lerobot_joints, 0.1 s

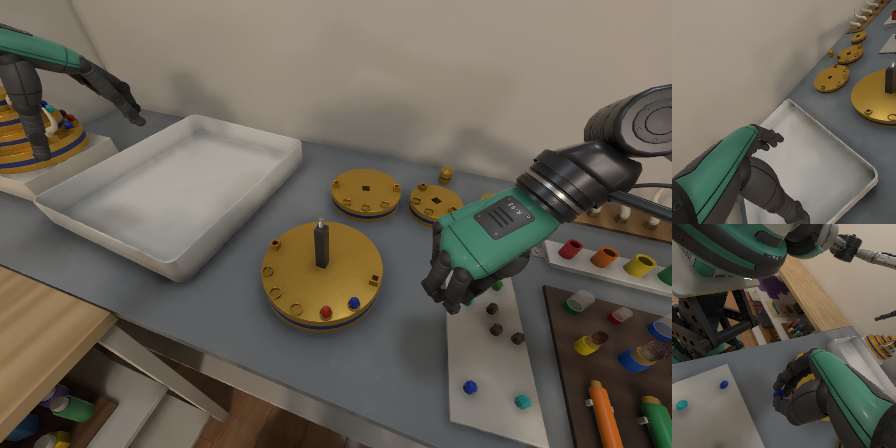R joints 88 76 -66 129 120 -75 -53, 360 -162 111, 0 -1 -100, -23 97 -1, 4, tips 15 36 124, 24 55 126, 6 55 125, -10 40 58, -21 39 53. L joints 124 71 -90 96 106 -71 -12, 563 303 223, 0 0 -100, -79 61 0, 96, tips 15 12 123, 21 -106 124, 4 -106 125, -13 -107 122, -28 -104 102. Torso joints 148. Base. Head -3 31. Camera 200 -5 406, 70 -4 -71, -5 -100 1
{"right_j1.pos": 88.2, "right_j2.pos": 76.2, "right_j3.pos": -66.4, "right_j4.pos": 129.4, "right_j5.pos": 120.4, "right_j6.pos": -75.3, "right_j7.pos": -52.5, "right_grip.pos": 5, "right_thumb_x.pos": 14.9, "right_thumb_y.pos": 35.7, "right_thumb_z.pos": 124.1, "right_index_x.pos": 23.8, "right_index_y.pos": 55.3, "right_index_z.pos": 125.6, "right_middle_x.pos": 5.5, "right_middle_y.pos": 55.0, "right_middle_z.pos": 124.7, "right_ring_x.pos": -10.1, "right_ring_y.pos": 40.1, "right_ring_z.pos": 58.3, "right_little_x.pos": -21.0, "right_little_y.pos": 39.3, "right_little_z.pos": 53.2, "left_j1.pos": 124.0, "left_j2.pos": 71.4, "left_j3.pos": -89.7, "left_j4.pos": 96.0, "left_j5.pos": 105.8, "left_j6.pos": -71.5, "left_j7.pos": -11.7, "left_grip.pos": 100, "left_thumb_x.pos": 15.1, "left_thumb_y.pos": 12.0, "left_thumb_z.pos": 123.1, "left_index_x.pos": 21.1, "left_index_y.pos": -105.7, "left_index_z.pos": 124.2, "left_middle_x.pos": 4.0, "left_middle_y.pos": -106.2, "left_middle_z.pos": 125.3, "left_ring_x.pos": -12.5, "left_ring_y.pos": -106.9, "left_ring_z.pos": 121.5, "left_little_x.pos": -28.1, "left_little_y.pos": -104.4, "left_little_z.pos": 102.2, "t1.pos": 148.0, "forward.pos": 0.0, "left.pos": 0.0, "turn_left.pos": 0.0, "pan.pos": -3.0, "tilt.pos": 31.0}

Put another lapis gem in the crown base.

{"right_j1.pos": 88.7, "right_j2.pos": 67.4, "right_j3.pos": -66.8, "right_j4.pos": 132.0, "right_j5.pos": 115.1, "right_j6.pos": -72.1, "right_j7.pos": -41.6, "right_grip.pos": 0, "right_thumb_x.pos": 16.0, "right_thumb_y.pos": 45.1, "right_thumb_z.pos": 121.4, "right_index_x.pos": 23.0, "right_index_y.pos": 49.5, "right_index_z.pos": 123.4, "right_middle_x.pos": 5.5, "right_middle_y.pos": 51.0, "right_middle_z.pos": 122.7, "right_ring_x.pos": -10.4, "right_ring_y.pos": 40.4, "right_ring_z.pos": 57.6, "right_little_x.pos": -20.9, "right_little_y.pos": 40.3, "right_little_z.pos": 51.9, "left_j1.pos": 123.9, "left_j2.pos": 71.4, "left_j3.pos": -89.7, "left_j4.pos": 95.9, "left_j5.pos": 105.8, "left_j6.pos": -71.4, "left_j7.pos": -11.7, "left_grip.pos": 100, "left_thumb_x.pos": 15.1, "left_thumb_y.pos": 12.0, "left_thumb_z.pos": 123.1, "left_index_x.pos": 21.1, "left_index_y.pos": -105.7, "left_index_z.pos": 124.2, "left_middle_x.pos": 4.0, "left_middle_y.pos": -106.2, "left_middle_z.pos": 125.3, "left_ring_x.pos": -12.5, "left_ring_y.pos": -106.9, "left_ring_z.pos": 121.5, "left_little_x.pos": -28.1, "left_little_y.pos": -104.4, "left_little_z.pos": 102.2, "t1.pos": 147.9, "forward.pos": -0.1, "left.pos": 0.0, "turn_left.pos": 0.0, "pan.pos": -3.0, "tilt.pos": 30.9}
